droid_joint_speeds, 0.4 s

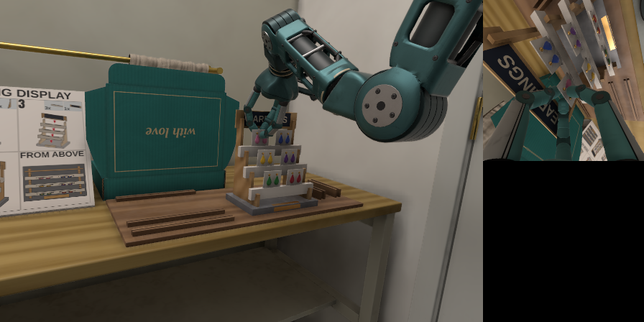R joints -12 14 111 -39 -81 -115, 563 26 192, 45 4 -89, -53 82 -22, 13, tips 0 -14 153, 13 7 152, -13 7 152. Torso joints 748. Base. Camera -99 390 254, 89 -42 -19, -42 -90 6

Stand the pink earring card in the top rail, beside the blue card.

[0.00, 0.01, -0.01, 0.00, 0.01, 0.01, 0.91, 0.000, 0.000, 0.000, 0.000, 0.000, 0.000, 0.000, 0.000, 0.000, 0.000, 0.000, 0.000, 0.000]
